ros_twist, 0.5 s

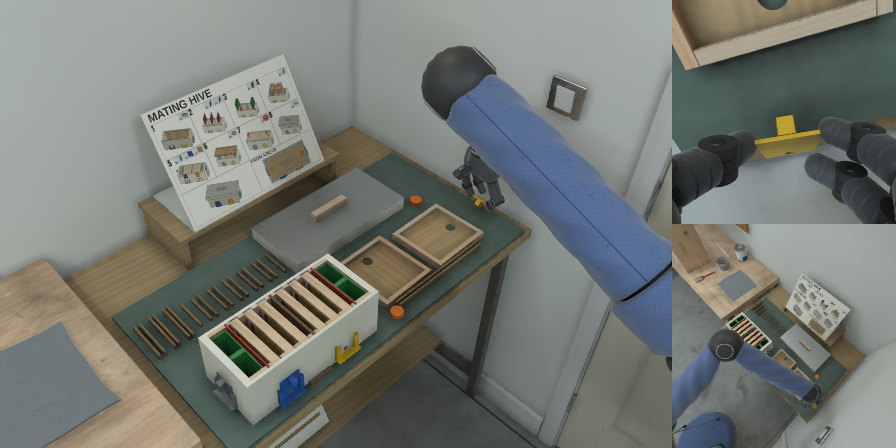R -171 -1014 78, -23 -7 -97, -6 -99 8, 40, tips 0 -32 176, 15 35 178, -15 27 177. Base. Camera 818 -18 1189, -36 -65 -66, -87 49 -1

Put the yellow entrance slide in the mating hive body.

twist: {linear: {x: 0.108, y: 0.056, z: 0.058}, angular: {x: -0.02, y: -0.38, z: -0.59}}
gripper: {position: 0.027}
thumb: {thumb_x: 0.000, thumb_y: -0.004, thumb_z: 0.001}
index: {index_x: 0.000, index_y: 0.002, index_z: 0.000}
middle: {middle_x: 0.000, middle_y: 0.004, middle_z: 0.000}
cmd_vel: {linear: {x: 0.000, y: 0.000}, angular: {z: 0.000}}
